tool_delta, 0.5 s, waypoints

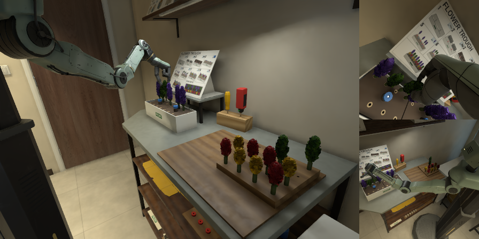R -115 210 1277, 10 98 -18, 85 0 53, 20, tips 20 28 149, 20 81 150, 8 54 76, -13 52 67. Base. Camera 446, -3 35 93, 100 8 0

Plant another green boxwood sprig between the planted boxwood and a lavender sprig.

R499500508500500500485t501513498i502487497m500499501r500500500 B500500500
